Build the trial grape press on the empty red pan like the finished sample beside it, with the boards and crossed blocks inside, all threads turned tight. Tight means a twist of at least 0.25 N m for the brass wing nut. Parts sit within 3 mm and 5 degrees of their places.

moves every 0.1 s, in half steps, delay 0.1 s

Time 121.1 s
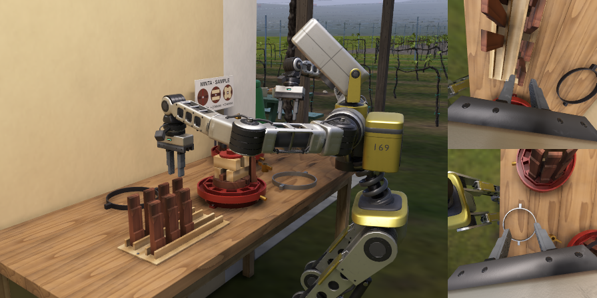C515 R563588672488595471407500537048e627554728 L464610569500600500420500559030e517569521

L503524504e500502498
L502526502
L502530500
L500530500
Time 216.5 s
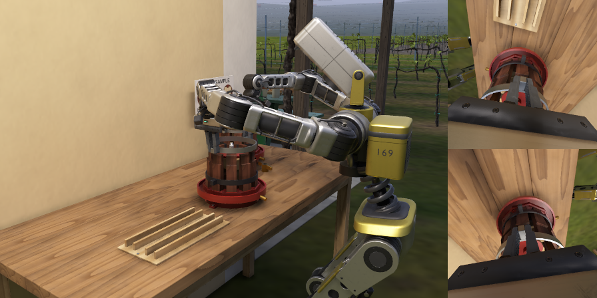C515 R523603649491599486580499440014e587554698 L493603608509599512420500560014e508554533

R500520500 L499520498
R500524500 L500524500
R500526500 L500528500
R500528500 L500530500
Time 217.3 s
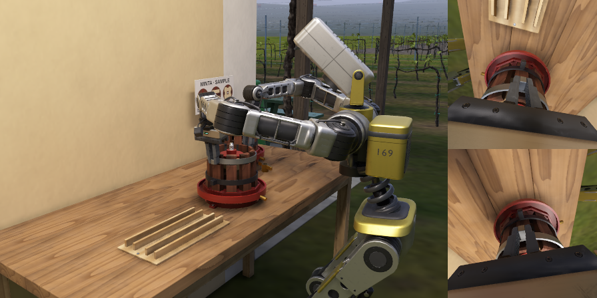C515 R523614649491599486580499440014e587558699 L492613608509599511420500560014e507559532

hold
hold
R498502501501500502516 L499500498500500500516
hold
R500502500 L500500500
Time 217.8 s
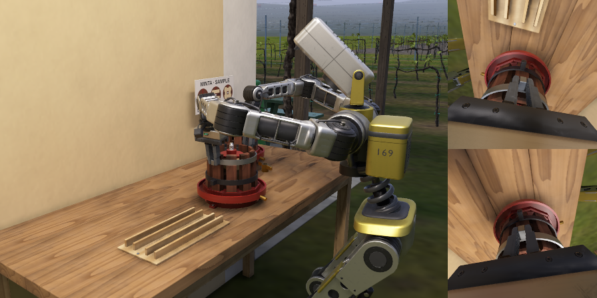C515 R523614649491599486580499440022e586558699 L493613608509599512420500560030e507559532

hold
R500496500 L500496500
R499480498 L500480500
R500458500 L500458500
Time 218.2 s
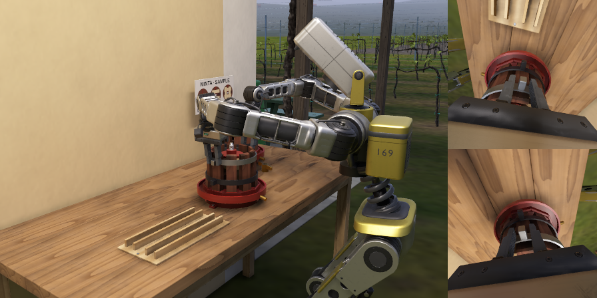C515 R523614649490599486580500440030e587558699 L493613608509599511420500560030e507559532

R501442502500498500500 L499442498
R504440507499494498500 L498436494498498501500
R514468533501482498500 L493440469497494503500
R525504563504468499500e535506525 L486452438493492506500e517474458
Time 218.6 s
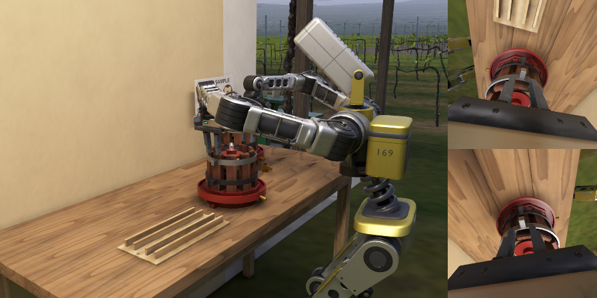C515 R523603650491599486581499442030e587554699 L492602607509599511419500559030e508554532

R531534583506458498500 L480462410491488505500e521482437
R536550592508452498522 L477470394489486505500e523492429
R537560596510448497500 L476474390489486505500
R537558596508448498500 L478476396491488505500
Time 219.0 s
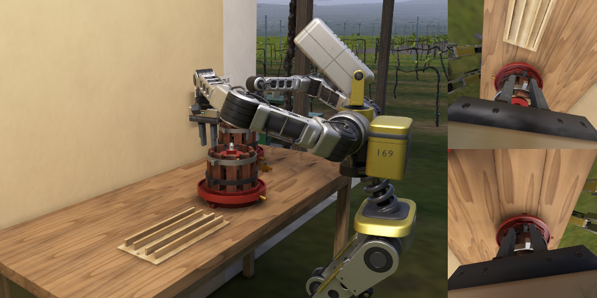C515 R530608666496599488595500468041e596559705 L488593589504600506415500552030e512551520

R537558596508450498500 L482480418491490505500
R535558596508450500500 L487486443492492502500
R535558598509448502500 L493494471496496501500
R534556594509450502500
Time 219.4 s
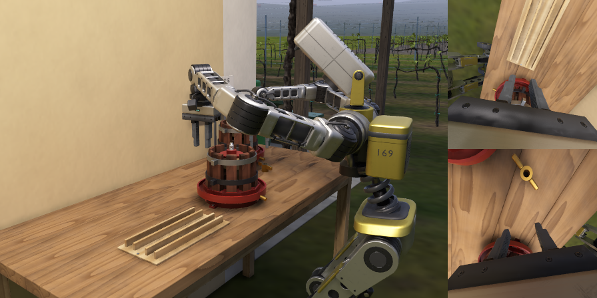C515 R538621687501600493600500506052e607566711 L484588571500600500411500545030e516552509

R529554585509454502500e541516511 L500500500
R526552574507458502500
R517546551505470503500
R510540526502482501500
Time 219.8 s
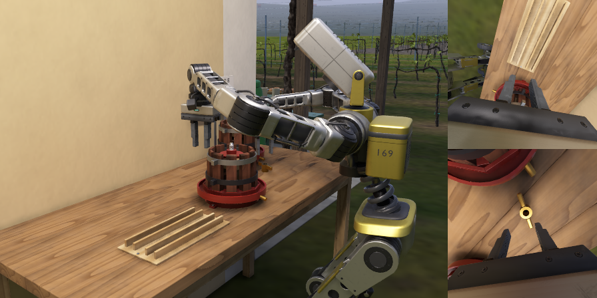C515 R544633706501600499592500540052e616571714 L484588570500600500411500545030e517552508

R503524512
hold
hold
hold
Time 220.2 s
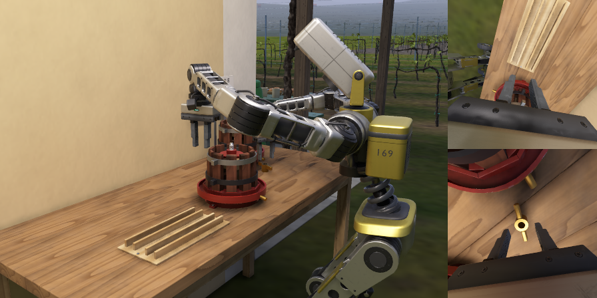C515 R546639710500600500588500547052e617573714 L484588570500600500411500545030e517552509

hold
R498512499500498500500
R498526499
R498536499500498500500
R498538499
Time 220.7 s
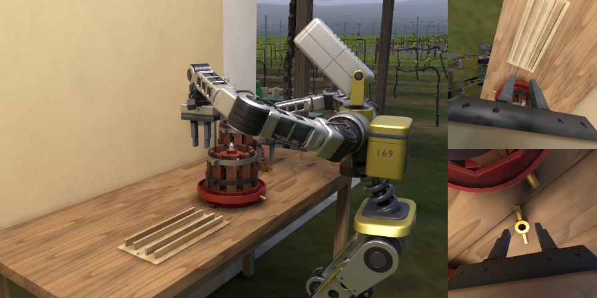C515 R546642710500600500588500548052e617574714 L484588570500600500411500545030e517552509

R500534500
R500530500
R500520500
R500510500500500500460
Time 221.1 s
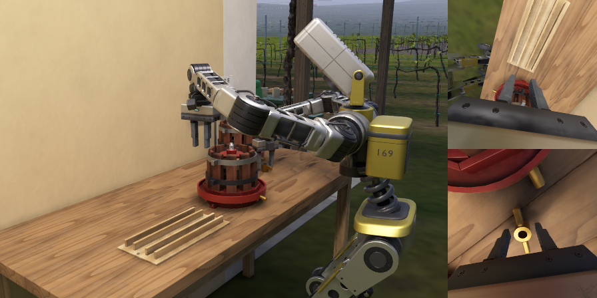C515 R545650710500600500587500549052e615577714 L484588570500600500411500545030e517552509

R500502500500500500460
R500500500500500500460
R500500500500500500490
R500496500500500500490
R500478500500500500490
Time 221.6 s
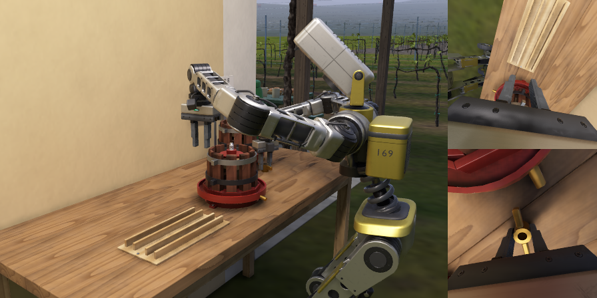C515 R545650710500600500587500549032e615578714 L484588570500600500411500545030e517552509

R499456498500498500500
R491438484500496500500
R483428463500492500500
R472422441500490500500e475464493
